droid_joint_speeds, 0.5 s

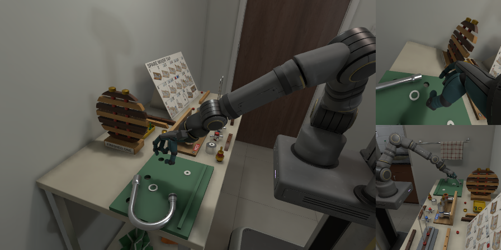R joints -76 39 -50 106 8 12 71, 520 258 99, 18 35 -92, 89 -46 0, 22, tips 14 15 91, 13 63 91, 6 37 62. Torso joints 573. Base. Camera 303 693 493, 27 -83 -49, -94 -34 6

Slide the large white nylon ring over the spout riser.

[0.06, 0.25, 0.12, -0.09, 0.10, -0.13, 0.08, 0.72, 0.000, 0.000, 0.000, 0.000, 0.000, 0.000, 0.000, 0.000, 0.000, 0.000, 0.000, 0.000, 0.000]
